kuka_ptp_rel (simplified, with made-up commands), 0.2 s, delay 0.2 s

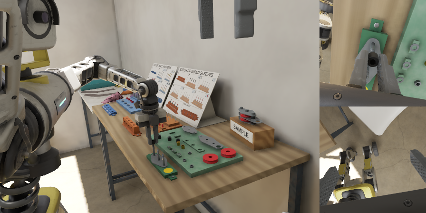R joints -22 147 49 77 -40 108 -149, 398 -243 1310, 0 0 -100, 0 -100 0, 110. L joints 108 73 -122 123 -94 75 -28, 348 304 920, 0 0 -100, 97 22 0, 16. Torso joints 430. Base. Camera 244 -584 1308, 15 95 -27, 98 -18 -9

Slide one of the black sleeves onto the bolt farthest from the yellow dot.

L: PTP_REL {A1 -0.49, A2 -0.13, A3 -0.16, A4 -0.10, A5 -0.42, A6 -0.49, A7 0.13}
L: GRIP(0.0)
